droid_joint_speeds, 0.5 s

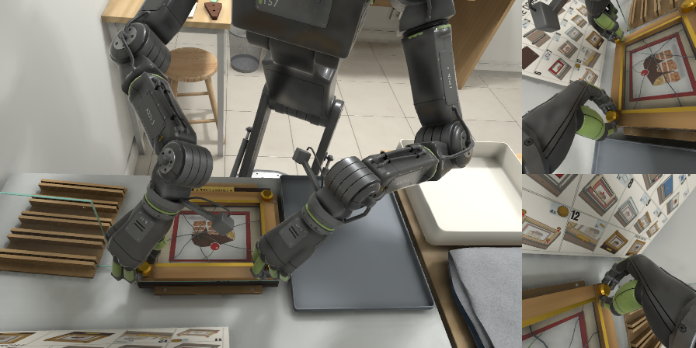R joints 62 4 -71 59 20 -82 66, 620 -50 859, -5 -16 -99, 96 -27 0, 16, tips 15 30 124, 24 63 126, 6 60 125, -10 41 58, -21 41 53. L joints 31 33 -34 98 46 -68 -2, 518 159 859, 0 -1 -100, -80 60 0, 17, tips 15 -31 124, 24 -62 125, 6 -64 125, -10 -42 58, -21 -41 53. Torso joints 457. Base. Camera 828 210 1452, -63 -20 -75, -39 92 9

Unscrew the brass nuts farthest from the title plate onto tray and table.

[0.04, 0.49, -0.08, 0.30, 0.98, 1.02, -1.92, 0.99, 0.000, 0.000, 0.000, 0.000, 0.000, 0.000, 0.000, 0.000, 0.000, -0.001, 0.002, -0.003, 0.000, 0.001, -0.003, -0.14, -0.53, 0.05, 0.14, -1.50, -0.83, 1.71, 0.98, 0.000, 0.000, 0.000, -0.001, -0.002, 0.000, 0.000, 0.000, 0.000, 0.000, -0.001, -0.002, -0.001, -0.002, -0.002, 0.000, 0.000, 0.000, 0.000]
